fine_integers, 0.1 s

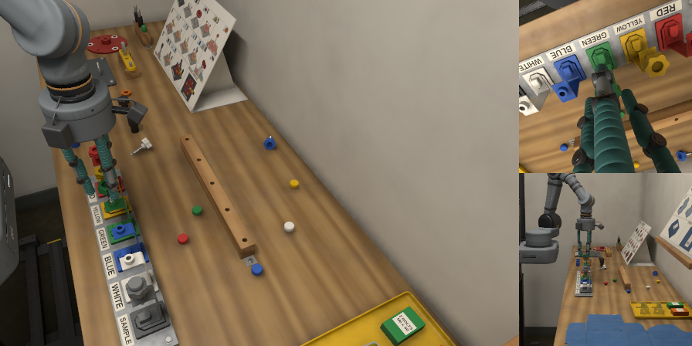R 310 38 157, 0 0 -100, -37 93 0, 40. Base. Camera 318 -529 672, 36 63 -69, 89 -46 4
31041,3809,15663,5861,-30859,-5,4002,0,0,0

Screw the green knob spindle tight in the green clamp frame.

31140,3794,15635,13647,-28287,-3,4005,-5,-2,-1
